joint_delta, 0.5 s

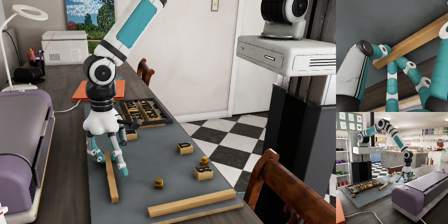R joints -16 63 77 0 40 10, 662 177 31, 0 0 -100, 99 11 0, 13, tips 0 -17 146, 108 -35 134, 7 11 146, -7 11 145, -105 -34 136. Torso joints 762. Base. Camera 622 858 436, -18 -91 -37, -98 19 1

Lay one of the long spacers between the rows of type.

R508419547500534492487t500507496i490504507m496493496r504493496l504502504
